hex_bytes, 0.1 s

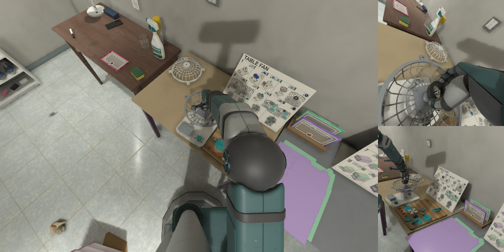R 85 697 451, 1 100 0, -4 0 100, 44, tips 16 17 124, 21 77 125, 4 76 125. Base. Head 90 65. Camera 884, 0 91 42, 100 0 0

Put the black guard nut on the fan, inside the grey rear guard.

8038058877F47F97FAB0F800800800800800800800800800800800800800800
